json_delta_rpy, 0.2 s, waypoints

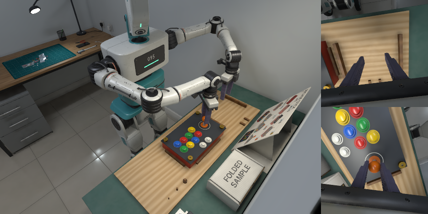R 447 91 917, 0 0 -100, -83 55 0, 33. L 423 341 920, 0 0 -100, 1 100 0, 60. Base. Camera 813 -588 1681, -54 51 -67, 72 70 -4

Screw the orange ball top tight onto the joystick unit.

{"right": {"position": {"x": -0.3, "y": 0.2, "z": 0.7}, "rotation": {"roll": 0.0, "pitch": 0.0, "yaw": -5.8}, "grip": 0.22}, "left": {"position": {"x": -0.3, "y": 0.3, "z": 0.3}, "rotation": {"roll": -0.1, "pitch": 0.0, "yaw": 0.1}}, "base": {"forward": 0.1, "left": 0.1, "turn_left": 0.0}}
